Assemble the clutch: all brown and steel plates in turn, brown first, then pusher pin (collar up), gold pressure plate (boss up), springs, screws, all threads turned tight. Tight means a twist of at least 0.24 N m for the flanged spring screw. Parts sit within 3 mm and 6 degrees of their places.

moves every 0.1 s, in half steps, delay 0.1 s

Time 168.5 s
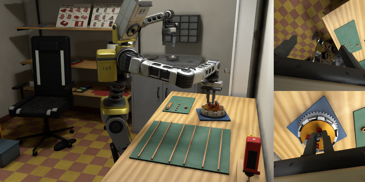C517 R604637628500600499410500545017e557585574 L555573754500600500547500412110e492539782

hold
hold
R500502500500500500510
R500502500500500500506
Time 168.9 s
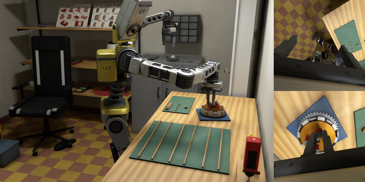C517 R604638628500600499410500545019e557585574 L555573754500600500547500412110e492539782

R500500500
hold
R497490501
R495476501
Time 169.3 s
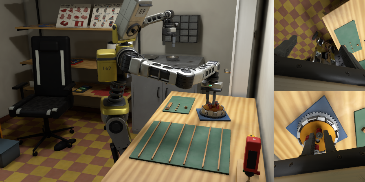C517 R604638628499600499410500545023e557585574 L555573754500600500547500412110e492539782

R475468511500504500500
R445472528500512500500
R417480540500516500500
R405490545500518500500
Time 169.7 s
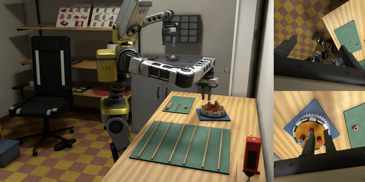C517 R596632632500600499413500549023e556584572 L555573754500600500547500412110e492539782

R400496546502518501500
R400498546502518501500
R401500547499520502500
R401506547499520502500
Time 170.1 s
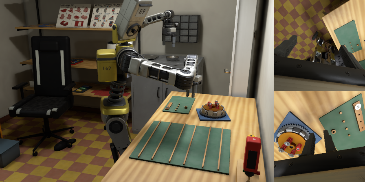C517 R575630641501600500420500560023e556585572 L555573754500600500547500412110e492539782

R401514547499520502500
R402520546502518501500
R412536542502516501503
R427554534500514500500e505534540
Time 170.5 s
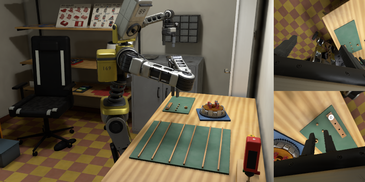C517 R554634651500600500429500571023e558590579 L555573754500600500547500412110e492539782

R449560524499512502500
R474552513
R491536504
hold
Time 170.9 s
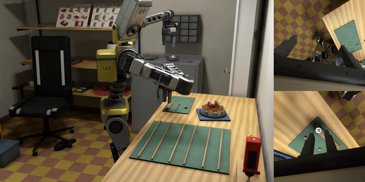C517 R545645655500600500434500575026e558597585 L555573754500600500547500412110e492539782

hold
hold
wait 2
R504514500
R505526499501500498500
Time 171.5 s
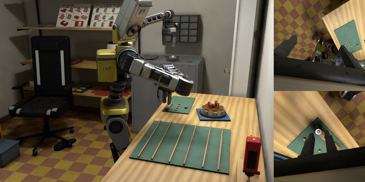C517 R544646655500600500434500575026e558598585 L555573754500600500547500412110e492539782

R504532498
R503528499
R502518501
R500506500
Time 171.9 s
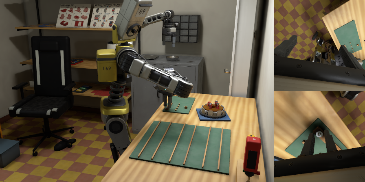C517 R545652655500600500434500575026e556600584 L555573754500600500547500412110e492539782

hold
R500500500500500500481
R500500500
hold
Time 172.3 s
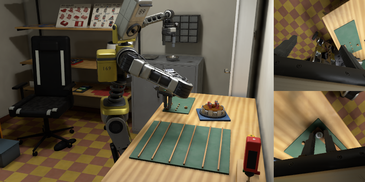C517 R545653655500600500434500575017e556600584 L555573754500600500547500412110e492539782

hold
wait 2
R500482500
R503462499
R512438495
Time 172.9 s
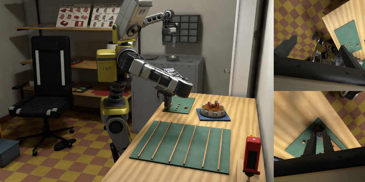C517 R545650655500600500434500575017e557600584 L555573754500600500547500412110e492539782

R526424492
R553428484
R577442477
R594462473
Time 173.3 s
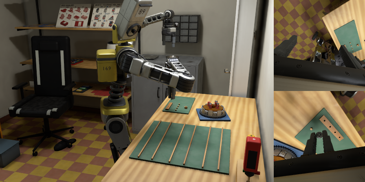C517 R554636653500600500434500575017e559592582 L555573754500600500547500412110e492539782

R599478472
R602490471
R602496471
R602500471
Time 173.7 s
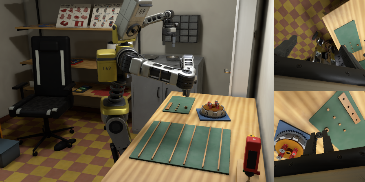C517 R575632647500600500434500575017e558587578 L555573754500600500547500412110e492539782

R602500471
R599500472501500498500
R591502474
R569506480
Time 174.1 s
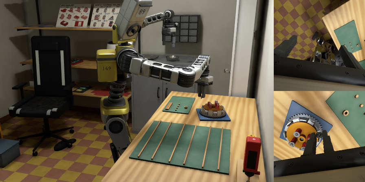C517 R596632640499600501434499575017e559585579 L555573754500600500547500412110e492539782

R546508487499500497500
R524506495
hold
hold
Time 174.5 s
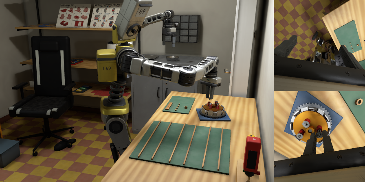C517 R605633638500600500434500575017e560584581 L555573754500600500547500412110e492539782

hold
R500508500
R500516500
R500516500
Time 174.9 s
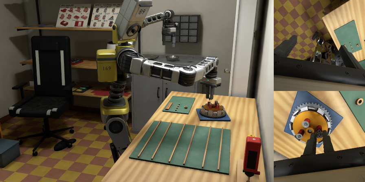C517 R605634638500600500434500575017e560584581 L555573754500600500547500412110e492539782

R500512500
R500514500
R500516500
R500510500
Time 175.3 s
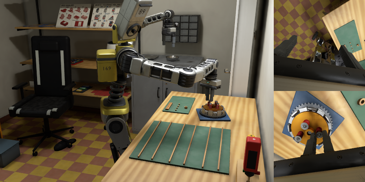C517 R605637638500600500434500575017e560586581 L555573754500600500547500412110e492539782

hold
hold
R500504500500500500510
R500504500500500500506
hold
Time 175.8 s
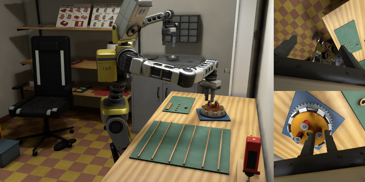C517 R605638638500600500434500575026e560586581 L555573754500600500547500412110e492539782

R500500500
R500492500
R499476497
R491460483504508498505
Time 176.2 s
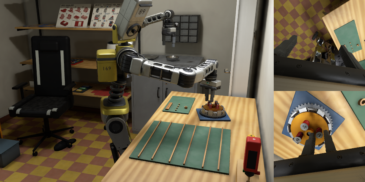C517 R605637638500600500434500575023e560586581 L555573754500600500547500412110e492539782

R479454460506520494500
R470454439508528491504
R466458430507532488500
R466462427507532488505
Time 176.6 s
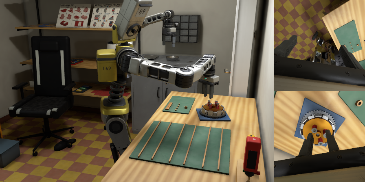C517 R600627629507600504446500584032e556583571 L555573754500600500547500412110e492539782

R466464427506532490500
R466466427506534490505
R466466427504534489500
R467468426502532488504
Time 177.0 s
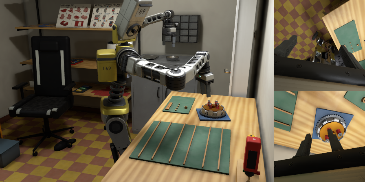C517 R593619613517598506469500595042e544580554 L555573754500600500547500412110e492539782

R467468426502532488500
R467468426502532488505
R465468425501532487500
R466466423501534487505
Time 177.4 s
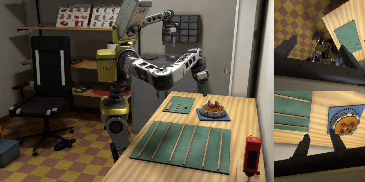C517 R585612597528596502492500600051e529577542 L555573754500600500547500412110e492539782

R466466423499534486500
R467468426498532487504
R467470428497530489500
R472474440499526490500
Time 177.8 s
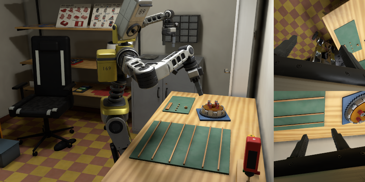C517 R578605581537593494517500599060e511572534 L555573754500600500547500412110e492539782

R479480456498518492500
R490490473498510496500
R497496489
R499500497500502500503
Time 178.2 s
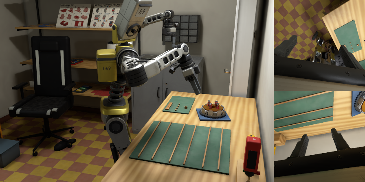C517 R574602572541591488528500596060e500569532 L555573754500600500547500412110e492539782

R500500500
hold
hold
hold
B500500497
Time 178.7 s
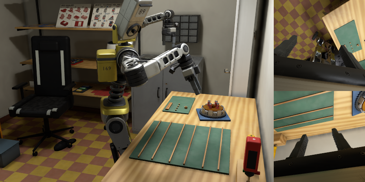C517 R574602572541590488529500596063e500569532 L555573754500600500547500412110e492539782

B500500489
B500500477
L501500498 B499500465
R499500497 B499500454
